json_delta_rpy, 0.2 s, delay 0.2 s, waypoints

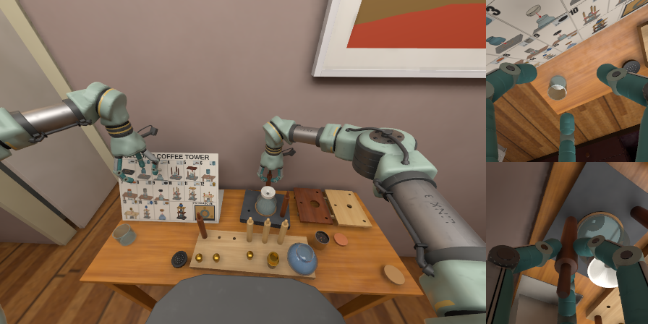R 623 -88 156, 8 -1 -100, -99 12 -9, 16, tips 0 -15 145, 14 8 145, -15 8 145. L 517 371 269, 0 0 -100, 1 -100 0, 69, tips 0 42 146, 37 -22 146, -37 -21 147. Base. Camera 113 5 645, 78 3 -62, 4 -100 0

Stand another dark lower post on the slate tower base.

{"right": {"position": {"x": 0.0, "y": 0.0, "z": -18.0}, "rotation": {"roll": 0.0, "pitch": -0.1, "yaw": 0.0}, "grip": 0.01, "thumb": {"thumb_x": 0.0, "thumb_y": 18.8, "thumb_z": -10.6}, "index": {"index_x": -23.6, "index_y": -13.6, "index_z": -16.5}, "middle": {"middle_x": 23.9, "middle_y": -13.8, "middle_z": -16.5}}, "left": {"position": {"x": -1.0, "y": -0.3, "z": -0.2}, "rotation": {"roll": 0.0, "pitch": 0.2, "yaw": -0.4}, "thumb": {"thumb_x": 0.0, "thumb_y": 0.2, "thumb_z": 0.0}, "index": {"index_x": -0.1, "index_y": 0.0, "index_z": 0.0}, "middle": {"middle_x": 0.9, "middle_y": -0.2, "middle_z": -0.9}}, "base": {"forward": 0.5, "left": -0.1, "turn_left": 0.0}}
